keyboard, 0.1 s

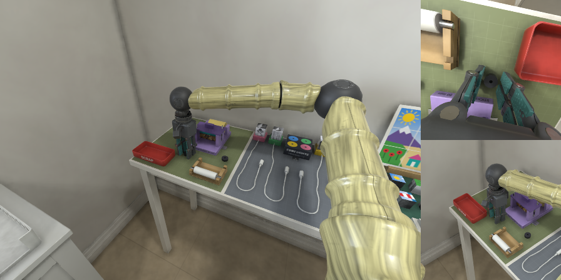R -101 473 617, 0 100 0, -85 0 53, 36. Base. Head -25 34. Camera 497, 0 56 83, 100 0 0

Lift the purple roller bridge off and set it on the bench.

> d1 r15 e5
